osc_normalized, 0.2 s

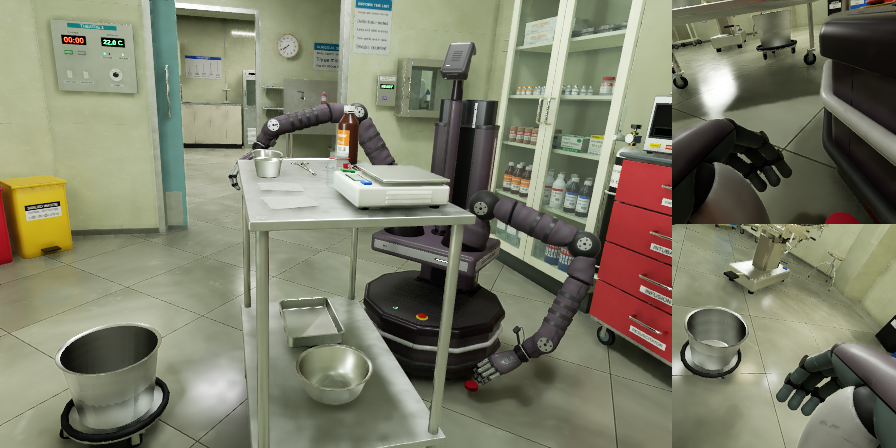R 500 -619 717, 10 17 -98, 88 -48 0, 70, tips 15 -1 140, 21 84 141, 4 85 140, -12 85 136, -27 88 121. L 188 323 105, -15 -45 -88, -86 50 -11, 70, tips 15 0 140, 21 -84 141, 4 -84 140, -12 -85 136, -27 -88 120. Camera 1674 704 1074, -77 -57 -28, -61 79 4

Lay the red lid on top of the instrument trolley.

[-0.003, 0.000, -0.026, 0.000, 0.000, 0.000, -0.22, 0.000, 0.000, 0.000, 0.000, 0.000, 0.000, 0.000, 0.000, 0.000, 0.000, 0.000, 0.000, 0.000, 0.000, 0.000, -0.006, 0.000, -0.023, 0.000, 0.000, 0.000, -0.22, 0.000, 0.000, 0.000, 0.000, 0.000, 0.000, 0.000, 0.000, 0.000, 0.000, 0.000, 0.000, 0.000, 0.000, 0.000]
